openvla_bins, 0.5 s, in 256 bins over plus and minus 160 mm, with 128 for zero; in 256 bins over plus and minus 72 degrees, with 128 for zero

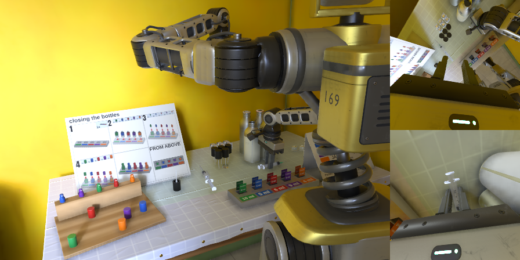R 300 140 1214, 1 91 41, -36 -38 85, 15. L 103 -172 1040, 15 89 44, 80 15 -58, 35. Base. Camera 1293, -4 -95 -31

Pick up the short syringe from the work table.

126 97 118 128 129 128 0 128 128 128 128 128 128 81 128 128 128
